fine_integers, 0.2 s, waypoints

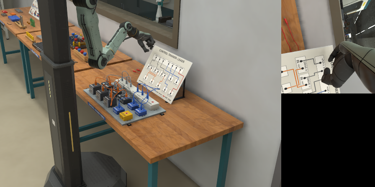R 613 123 258, 33 -50 -80, 88 47 7, 13, tips 23 33 129, 23 79 131, 8 52 89, -14 49 80. Base. Camera -720 -1841 1078, 48 76 -44, 85 -53 1
61273,12292,25791,13228,21564,-3585,1348,2257,3319,12873,2341,7939,13050,788,5215,8948,-1359,4853,7982,0,0,0

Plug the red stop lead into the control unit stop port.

61446,13478,26205,13665,21977,-3207,1355,2257,3276,12853,2288,7963,13040,764,5217,8989,-1311,4850,7976,4,0,0
